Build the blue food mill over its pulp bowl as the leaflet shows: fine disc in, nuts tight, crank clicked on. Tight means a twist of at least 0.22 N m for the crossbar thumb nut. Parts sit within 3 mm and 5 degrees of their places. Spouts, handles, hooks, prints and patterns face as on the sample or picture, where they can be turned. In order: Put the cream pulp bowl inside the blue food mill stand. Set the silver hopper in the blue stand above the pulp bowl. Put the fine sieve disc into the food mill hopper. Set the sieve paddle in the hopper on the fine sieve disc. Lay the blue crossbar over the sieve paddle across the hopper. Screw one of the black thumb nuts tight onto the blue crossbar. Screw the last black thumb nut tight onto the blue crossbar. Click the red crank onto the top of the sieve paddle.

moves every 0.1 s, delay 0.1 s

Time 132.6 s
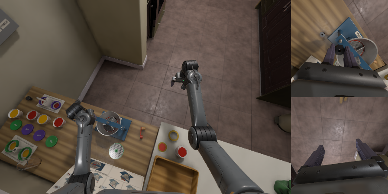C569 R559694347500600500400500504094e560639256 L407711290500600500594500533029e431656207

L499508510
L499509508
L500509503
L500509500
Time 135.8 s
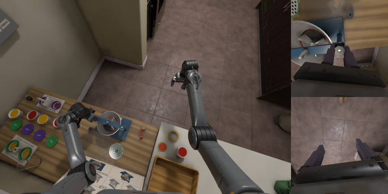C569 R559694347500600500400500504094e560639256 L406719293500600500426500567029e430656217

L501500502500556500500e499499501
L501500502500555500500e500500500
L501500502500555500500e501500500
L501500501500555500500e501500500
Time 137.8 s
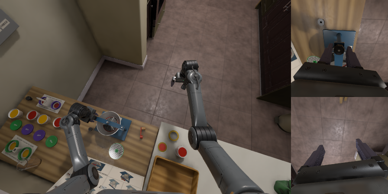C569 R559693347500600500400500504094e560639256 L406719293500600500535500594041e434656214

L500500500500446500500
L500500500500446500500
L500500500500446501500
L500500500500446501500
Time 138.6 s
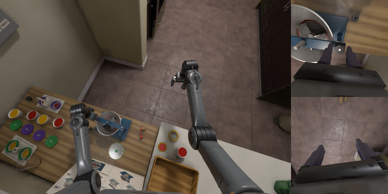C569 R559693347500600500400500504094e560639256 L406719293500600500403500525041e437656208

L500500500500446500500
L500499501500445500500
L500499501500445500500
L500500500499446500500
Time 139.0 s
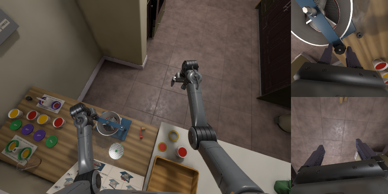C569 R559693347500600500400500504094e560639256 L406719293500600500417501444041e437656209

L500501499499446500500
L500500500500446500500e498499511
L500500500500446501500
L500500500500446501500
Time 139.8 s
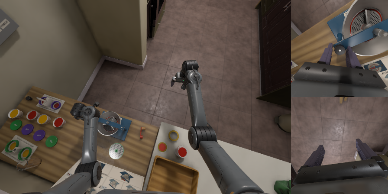C569 R559693347500600500400500504094e560639256 L406719293500600500564501423041e437656218

L500500500500446500500e499499502
L500500499500445500500e500500502
L500500500500445500500e500500501
L499500500500450500500e499500499
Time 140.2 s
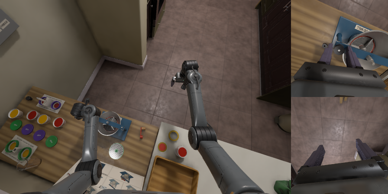C569 R559694347500600500400500504094e560639256 L406719293500600500600500496041e437656220

L500500500500469500500
L500500500500489500500
hold
L500500500500500500482
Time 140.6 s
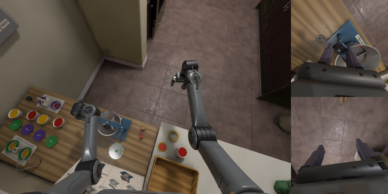C569 R559693347500600500400500504094e559639256 L406719293500600500594500534041e437656220

hold
hold
hold
hold
hold
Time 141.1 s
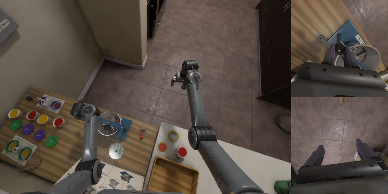C569 R559693347500600500400500504094e560639256 L406719293500600500594500534029e437656220

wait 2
L500501500500524500500
L500501500500547500500
L500501500500554500500
L500501500500555500500
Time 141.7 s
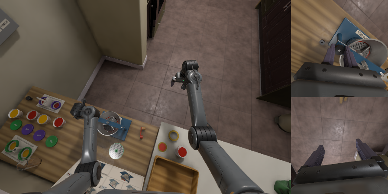C569 R559694347500600500400500504094e560639256 L406719293500600500600500500029e436656217

L500501500500556500500
L499501500500556500500
L499501500500555500500
L499501500500555500500
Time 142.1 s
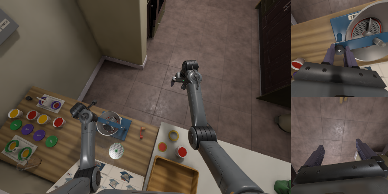C569 R559694347500600500400500504094e560639256 L406719293500600500567500425029e436656212

L499501500500555500500
L499501501500555500500
L499501501500555500500
L499501501500556500500
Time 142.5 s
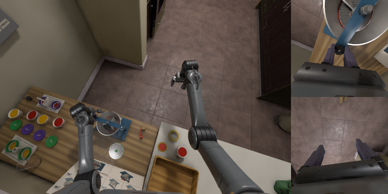C569 R559693347500600500400500504094e559639256 L407719293500600500490500401029e437656209

L499501502500556500500
L499501502500555500500
L499501502500555500500
L499501502500556500500
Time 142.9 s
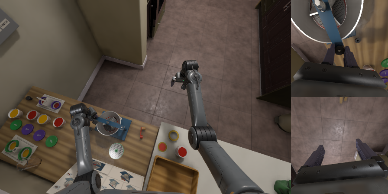C569 R559694347500600500400500504094e560639256 L406719293500600500419500441029e437656208

L499501502501556500500
L500501503501555500500
L500501503500555500500
L500501503501555500500e492499510
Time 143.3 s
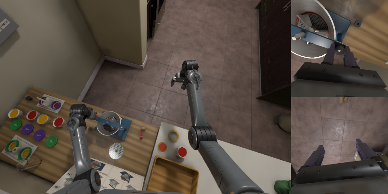C569 R559694347500600500400500504094e560639256 L406719293500600499402500521029e436656210

L501501503501556500500
L501501502500556500500
L501501502500555499500
L501501502500555499500
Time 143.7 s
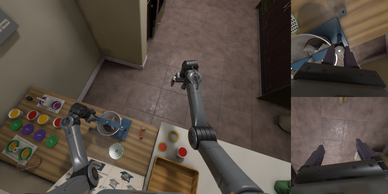C569 R559694347500600500400500504094e560639256 L406720293500600500450500587029e433656214

L501501502500556499500e489499509
L502501501500555499500e494499503
L502501501500555499500e499500500
L502501501500556499500e501501500
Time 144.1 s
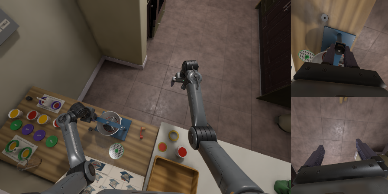C569 R559694347500600500400500504094e560639256 L406720293500600500531500595029e429656217

L501501500500555499500e499501502
L501501500500551499512e499500502
L501501500500532500500
L501501500500511500500
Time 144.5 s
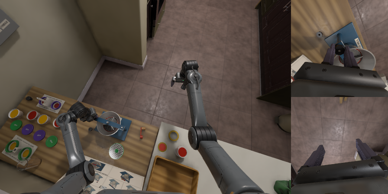C569 R559694347500600500400500504094e560639256 L406720293500600500591500542029e429656217

hold
L500500500500496499500
L500500500500478500500
L500500500500459500500
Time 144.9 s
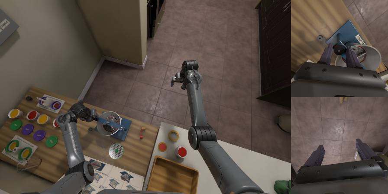C569 R559694347500600500400500504094e560639256 L406720293500600500594500535041e429656217

L500500500500450500500
L500499500500449500500
L500500500500449500500
L500500500500449501500
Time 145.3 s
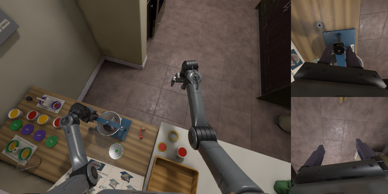C569 R559694347500600500400500504094e560639256 L406720293500600500549500587041e433656214

L500500500500449501500
L500500500500450500500
L500500500500450500500
L500500500500449500500
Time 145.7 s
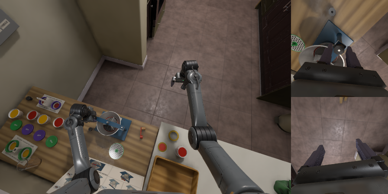C569 R559694347500600500400500504094e560639256 L406720293500600500473500596041e436656210

L500500500500449501500
L500500500500449501500
L499500500500450500500
L500500500500450500500
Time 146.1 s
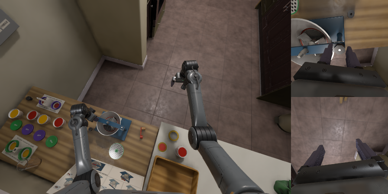C569 R559694347500600500400500504094e560639256 L406720293500600500413500548041e437656208

L500500500500449500500
L499500500500449500500
L500500500500449500500
L500500500500449500500
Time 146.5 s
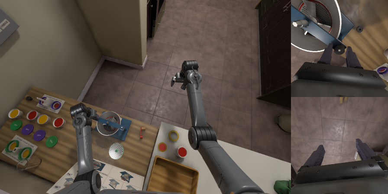C569 R559694347500600500400500504094e560639256 L406720293500600500404500473041e437656209

L500500500500450500500
L500500500499450500500
L500500500499449500500
L500500501500449501500
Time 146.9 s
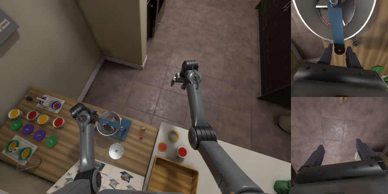C569 R559694347500600500400500504094e560639256 L406720293500600500451500413041e437656211

L500500500500449501500
L500500500500453500500
L500500500500471500500
hold
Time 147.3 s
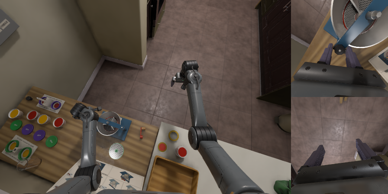C569 R559694347500600500400500504094e560639256 L406720293500600500526500403041e437656215

hold
L500500500500501500482
hold
hold
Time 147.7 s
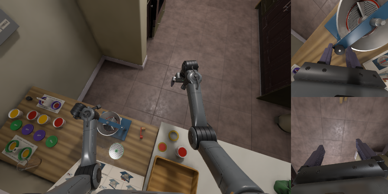C569 R559694347500600500400500504094e560639256 L406720293500600500534500406041e437656215

hold
hold
hold
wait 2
L499500501500521500500
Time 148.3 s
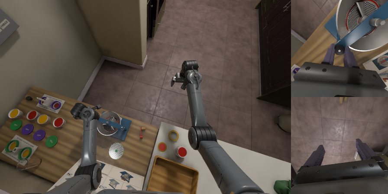C569 R559694347500600500400500504094e560639256 L406720293500600500533500406029e437656215

L499500501500543500500
L499500501500550500500
L499500501500551500500
L499500501500551500500
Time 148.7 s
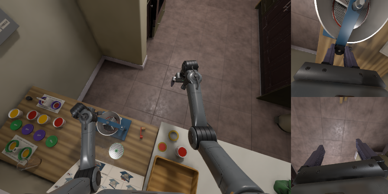C569 R559694347500600500400500504094e560639256 L406720293500600500474500403029e437656212

L499500501500551500500
L499500501500551500500
L499500502500551500500
L500500502500551499500
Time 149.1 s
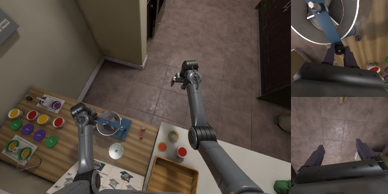C569 R559694347500600500400500504094e559639256 L406720293500600499414499449029e436656209

L500500502500551499500
L500500502501551499500
L500500502501551499500
L500500502500552500500
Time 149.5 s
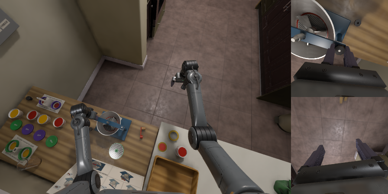C569 R559694347500600500400500504094e560639256 L406720293500600500403500523029e437656208

L500500502500552500500
L500500502500551499500
L500500502500551499500
L501500502500551500500
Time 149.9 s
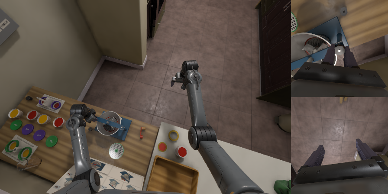C569 R559694347500600500400500504094e560639256 L406720293500600500447500585029e436656209

L501500501500551500500
L501500501500551500500e497500505
L501500501500548500500
L501500501500530500500
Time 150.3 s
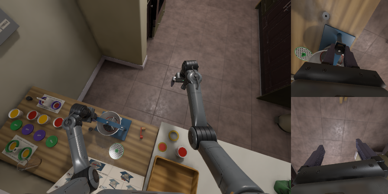C569 R559694347500600500400500504094e560639256 L406720293500600500520500598029e434656211

L501500501500511500500
hold
hold
L501500501500523500500
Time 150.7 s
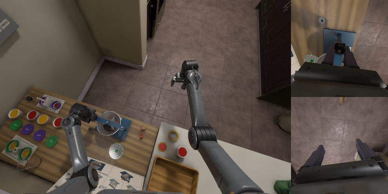C569 R559694347500600500400500504094e560639256 L406720293500600500537500593029e433656212

L501500501500545500500
L501500501500552500500
L501500501500550500500
L500500501500533500500
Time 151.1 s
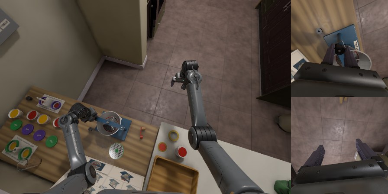C569 R559694347500600500400500504094e560639256 L406720293500600500583500556031e431656215

hold
hold
L501500500500502499519
hold
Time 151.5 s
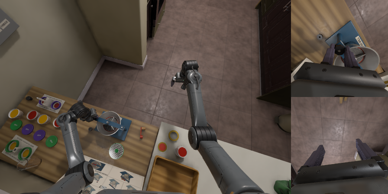C569 R559694347500600500400500504094e560639256 L406720293500600500592500540031e428656217

hold
L500500500500501500500
hold
hold
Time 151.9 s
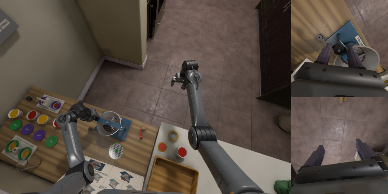C569 R559694347500600500400500504094e560639256 L406720293500600500592500539050e428656217

L500498500
L498486500500497500500e524501504
L495476497500493500500e540501508
L486478487500481500500e535499505
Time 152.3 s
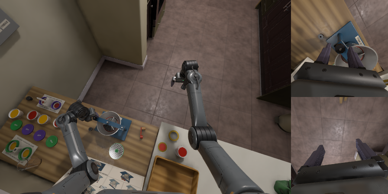C569 R559694347500600500400500504094e560639256 L405716293500600500591500542050e433656218

L473485478500467500500
L466498473499460500500
L467511474499458500500
L472526479500456501500
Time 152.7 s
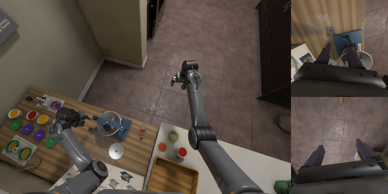C569 R559694347500600500400500504094e560639256 L394712283501600500559500580050e443656218

L480539485500455501500
L487547490500454500500
L493548495500456500500
L497541497500468501500
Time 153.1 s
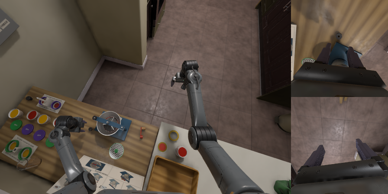C569 R559694347500600500400500504094e560639256 L386730277501600500494500600050e432656206

L499532498500481501500
L500518500
L501505501501498500500
hold
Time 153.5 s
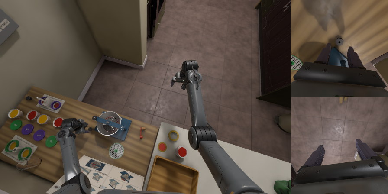C569 R559694347500600500400500504094e560639256 L385741277500600499469501595050e426655205

L501500500
L500502501
L500511501
L500521500e494499505
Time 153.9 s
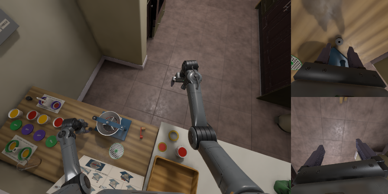C569 R559694347500600500400500504094e560639256 L385742277500600500469500595050e426656205

L500527500e493499507
L500528500500500501473
L500523500
L500516500
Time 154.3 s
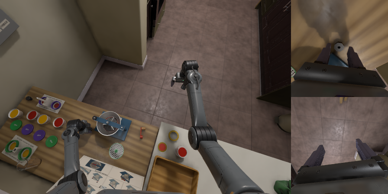C569 R559694347500600500400500504094e560639256 L385754277500600500469500595050e423655208

L500508500
L500503500
hold
hold
L500501499
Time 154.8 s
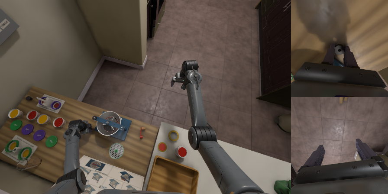C569 R559694347500600500400500504094e560639256 L385757277499600500469500595029e421655209

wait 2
L500486499
L500470499
L501457500500500499500
L500450501
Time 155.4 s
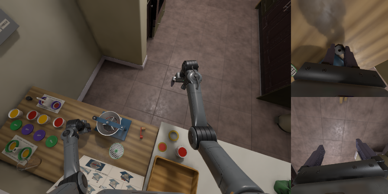C569 R559694347500600500400500504094e560639256 L385748277499600500469500595029e423655206

L500446501
L500445500
L500446499
L500449499
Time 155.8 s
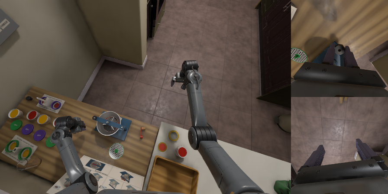C569 R559694347500600500400500504094e560639256 L385724277500600501469499595029e434656205

L500458500
L500469500e514499510
L500483499e506499503
Le502500501
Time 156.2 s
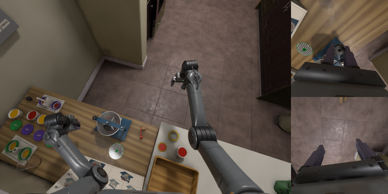C569 R559694347500600500400500504094e560639256 L385708277500600500469500595029e444656212

hold
hold
B500499501
B499492506
B499480514
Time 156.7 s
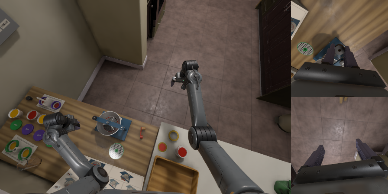C569 R559694347500600500400500504094e560639256 L385707277500600500469500595029e444656212

B498466524
B497454533
B497446539
B497442542
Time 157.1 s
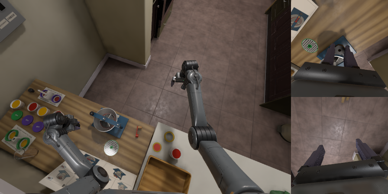C568 R562689347500600500400500503094e562634256 L389703274500600500467500595029e447651212

B498442542
B498445540
B497452535
B497462528
